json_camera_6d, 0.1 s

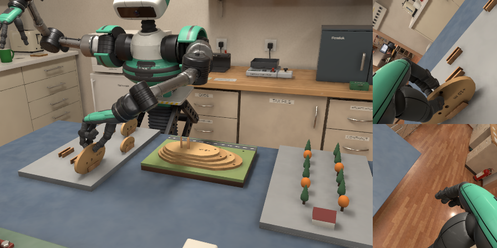R -658 -306 1228, 1 94 35, -36 33 -87, 96, tips 15 -12 123, 21 106 124, 4 106 125, -13 107 122, -28 104 102. L -261 66 907, -34 92 21, 87 39 -29, 5, tips 18 -44 123, 22 -63 126, 4 -63 126, -10 -40 66, -21 -39 60. Base. Camera 453, -2 -94 -35
{"right": {"position": [-0.658, -0.306, 1.228], "rotation": [0.935, 0.114, -0.337, -0.355, 0.329, -0.875], "gripper": 0.096, "thumb": [0.015, -0.012, 0.123], "index": [0.021, 0.106, 0.124], "middle": [0.004, 0.106, 0.125], "ring": [-0.013, 0.107, 0.122], "little": [-0.028, 0.104, 0.102]}, "left": {"position": [-0.261, 0.066, 0.907], "rotation": [0.350, -0.082, 0.933, 0.873, 0.391, -0.292], "gripper": 0.005, "thumb": [0.018, -0.044, 0.123], "index": [0.022, -0.063, 0.126], "middle": [0.004, -0.063, 0.126], "ring": [-0.010, -0.040, 0.066], "little": [-0.021, -0.039, 0.060]}, "base": [0.000, 0.000, 0.000]}

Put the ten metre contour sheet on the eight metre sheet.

{"right": {"position": [-0.658, -0.306, 1.228], "rotation": [0.935, 0.114, -0.337, -0.355, 0.329, -0.875], "gripper": 0.096, "thumb": [0.015, -0.012, 0.123], "index": [0.021, 0.106, 0.124], "middle": [0.004, 0.106, 0.125], "ring": [-0.013, 0.107, 0.122], "little": [-0.028, 0.104, 0.102]}, "left": {"position": [-0.261, 0.059, 0.904], "rotation": [0.349, -0.082, 0.933, 0.873, 0.391, -0.292], "gripper": 0.000, "thumb": [0.019, -0.056, 0.118], "index": [0.021, -0.057, 0.124], "middle": [0.003, -0.058, 0.124], "ring": [-0.010, -0.040, 0.066], "little": [-0.021, -0.039, 0.060]}, "base": [0.000, 0.000, 0.000]}
